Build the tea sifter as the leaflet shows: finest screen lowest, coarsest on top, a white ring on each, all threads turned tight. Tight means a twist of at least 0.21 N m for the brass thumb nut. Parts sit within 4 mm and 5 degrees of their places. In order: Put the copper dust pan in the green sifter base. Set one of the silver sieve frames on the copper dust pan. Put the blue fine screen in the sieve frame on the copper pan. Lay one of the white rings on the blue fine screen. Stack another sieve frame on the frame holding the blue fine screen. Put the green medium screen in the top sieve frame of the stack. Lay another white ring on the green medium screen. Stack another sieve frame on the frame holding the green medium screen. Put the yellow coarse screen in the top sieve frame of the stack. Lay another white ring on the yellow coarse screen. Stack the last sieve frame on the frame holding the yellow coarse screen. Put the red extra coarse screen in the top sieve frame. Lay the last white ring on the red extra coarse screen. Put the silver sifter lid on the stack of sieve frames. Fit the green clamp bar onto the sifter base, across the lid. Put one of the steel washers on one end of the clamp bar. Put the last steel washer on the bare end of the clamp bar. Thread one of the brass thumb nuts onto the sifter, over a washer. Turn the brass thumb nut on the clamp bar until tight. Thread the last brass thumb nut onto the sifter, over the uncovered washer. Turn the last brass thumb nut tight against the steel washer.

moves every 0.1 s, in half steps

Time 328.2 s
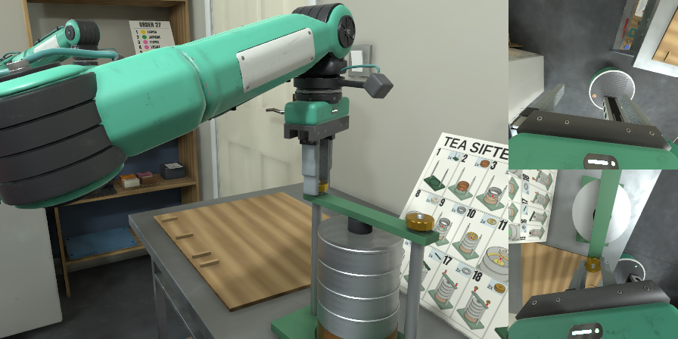C516 R521557396499600499434499425026e457522333 L381546560500600500551500414110e305519604

R499498502502614499500
R499498502502614499500
R499498502502614499500
R498498499502608499500e500496500
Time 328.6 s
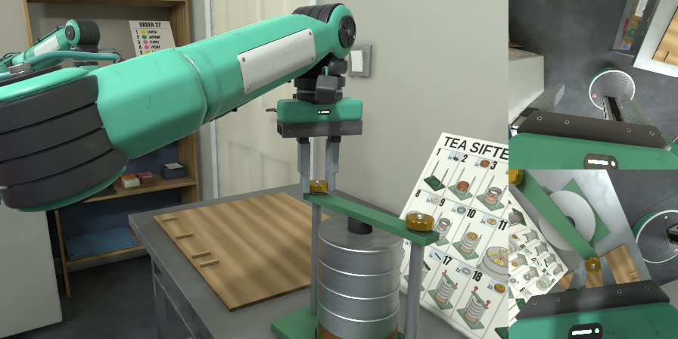C516 R521557396499600500400499498026e457522333 L382546560500600500551500414110e305519604

R498498499501574498500
R498498499501538498514
R498498501501514498500
hold
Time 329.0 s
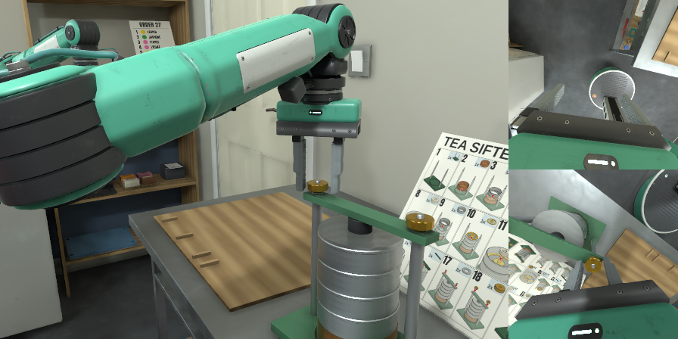C516 R521557396500600500406500534040e457522332 L382546560500600500551500414110e305519604

R498498499500500500500
R498498499500492500500
R498498499500454500500
R496498499500412500500
